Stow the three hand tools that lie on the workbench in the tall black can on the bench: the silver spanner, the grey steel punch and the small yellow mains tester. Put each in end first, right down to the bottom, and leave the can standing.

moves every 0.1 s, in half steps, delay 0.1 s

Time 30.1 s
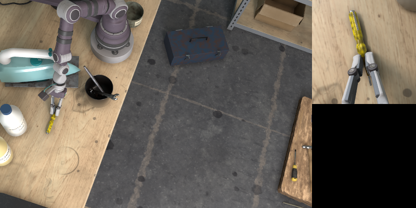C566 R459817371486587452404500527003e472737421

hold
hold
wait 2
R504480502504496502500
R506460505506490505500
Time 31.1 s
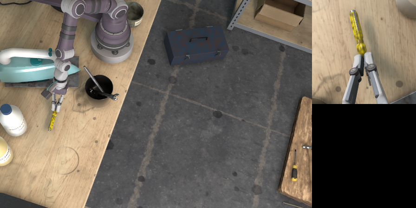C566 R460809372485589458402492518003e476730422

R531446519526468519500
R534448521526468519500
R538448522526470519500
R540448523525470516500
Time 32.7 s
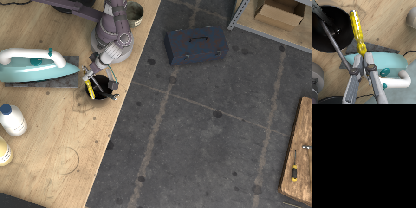C566 R488777388459591499435469431003e504714427

R515498509526468519500
R510502507525470516500
R505502504517480510500
hold
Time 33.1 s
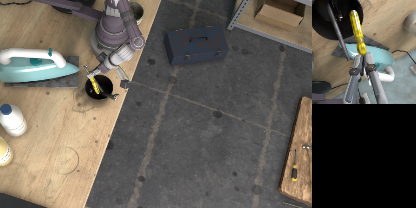C566 R491776390448585504453476415003e508715424

hold
hold
R500524496
R501548494
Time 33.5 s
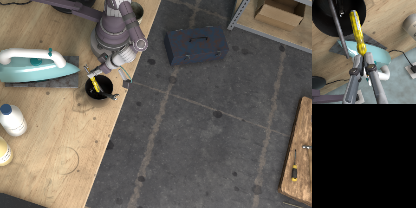C566 R491776390446584505457478413003e509716423

R503570493
R503578493
R503574493
R503564495
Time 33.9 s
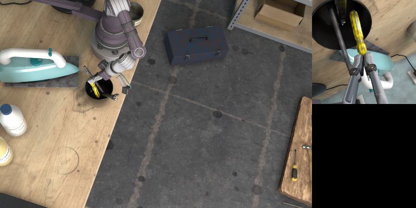C566 R491787389446584505457478413003e508720417

R503548495
R502536496
R500526496
R501520498
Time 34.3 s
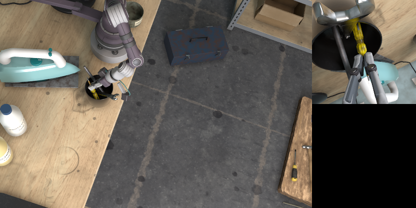C566 R492797388446584505457478413003e507724412

R501512498
R500506500
R500502500
hold
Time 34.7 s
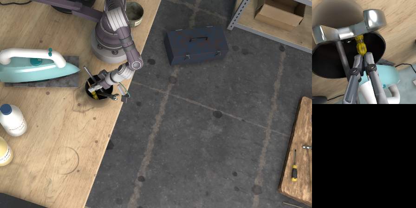C566 R492799387446584505457478413003e507726410

hold
R500500500500500500511
hold
hold
hold
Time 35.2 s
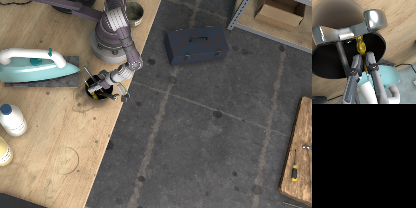C566 R492800387446584505457478413011e507726410

hold
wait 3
R499472502
R498444508
R495416524
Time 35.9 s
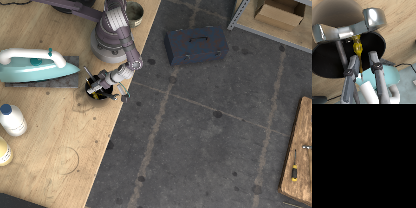C566 R492798387446584505457478413017e507725411

R490404540500500500540
R486408558502500501540
R486422568501500503540
R486446568501500503540
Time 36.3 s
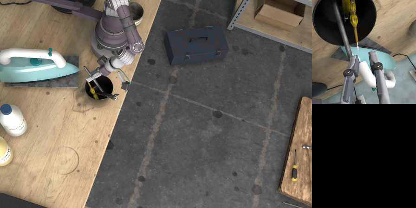C566 R490783393447584505457478413020e507715424

R488464558502500501540
R491482538502502501540
R495492520500502500540
R497498505500500500540
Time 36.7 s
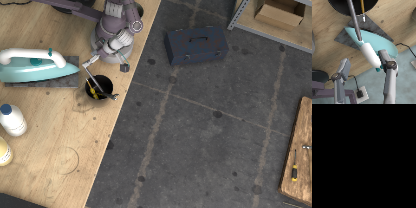C566 R488775404446584505457477412053e509711438

hold
hold
hold
hold
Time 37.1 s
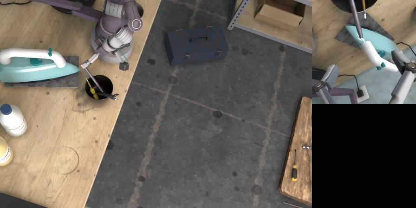C566 R488775404446584505457477412087e509711439

hold
hold
hold
hold
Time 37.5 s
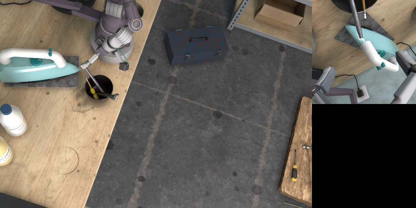C566 R488775404446584505457478412092e509711439

hold
hold
hold
hold
